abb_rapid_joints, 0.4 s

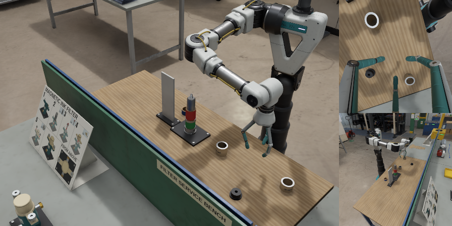R joints 84 15 -97 92 -96 83 142, 438 80 955, -1 0 -100, -44 90 0, 72, tips 0 -43 199, 37 21 199, -37 22 199. Torso joints 451. Base. Camera 1524 459 1968, -63 -49 -60, -61 79 -1
MoveAbsJ [84.5,14.7,-96.5,92.3,-95.7,82.5,142.4], vmax, fine, tool0;
g_MoveTo 72.2;
Set_thumb [0.0,-42.8,199.4];
Set_index [36.7,20.9,199.2];
Set_middle [-36.6,21.5,199.0];
Set_torso [450.7];
Set_base [0.0,0.0,0.0];

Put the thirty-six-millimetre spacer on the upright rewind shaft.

MoveAbsJ [80.3,-1.9,-97.0,73.5,-97.7,80.7,140.8], vmax, fine, tool0;
g_MoveTo 72.3;
Set_thumb [0.0,-41.9,199.6];
Set_index [37.0,21.0,199.3];
Set_middle [-37.2,21.9,199.0];
Set_base [0.0,0.2,0.0];
